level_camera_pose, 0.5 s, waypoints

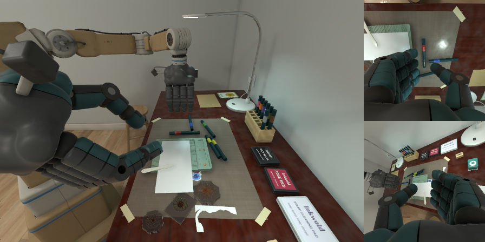R -90 167 221, 65 59 49, 9 57 -81, 36, tips 0 -33 180, 43 29 183, 14 29 183, -14 29 183, -43 29 183. L -13 319 662, 0 100 0, 1 0 100, 31, tips 0 30 180, 43 -27 183, 14 -27 183, -14 -27 183, -43 -27 183. Camera 485, -1 52 85, 100 2 0
R478542305565559549509557419036t500500500i500500500m500500500r500500500l500500500 L497580416500600500501500600031t500500500i500500500m500500500r500500500l500500500

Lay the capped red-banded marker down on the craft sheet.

R478542305565559548510556418036 L497576416500600500501500600032t500500499i500499500m500499500r500499500
